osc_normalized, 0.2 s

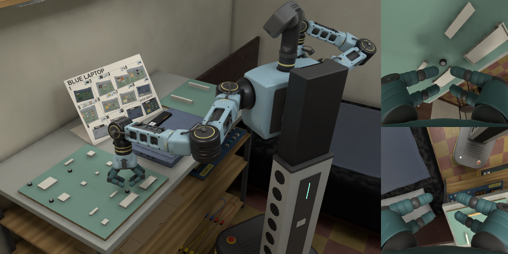R 300 -284 1037, 0 0 -100, -25 97 -1, 34, tips 19 -25 110, 19 25 109, -19 25 109, -19 -25 110. L 84 639 865, -19 7 -98, -35 -94 0, 16, tips 19 16 109, 19 -16 109, -19 -16 109, -19 16 109. Base. Camera -903 910 1740, 75 -40 -53, -47 -88 0

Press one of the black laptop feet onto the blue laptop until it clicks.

[0.000, 0.000, 0.000, 0.000, 0.000, 0.000, 0.39, 0.000, 0.000, 0.000, 0.000, 0.000, 0.000, 0.000, 0.000, 0.000, 0.000, 0.000, 0.000, -0.015, 0.012, -0.032, 0.000, 0.000, 0.000, 0.71, 0.000, 0.000, 0.000, 0.000, 0.000, 0.000, 0.000, 0.000, 0.000, 0.000, 0.000, 0.000, 0.000, 0.000, 0.000]
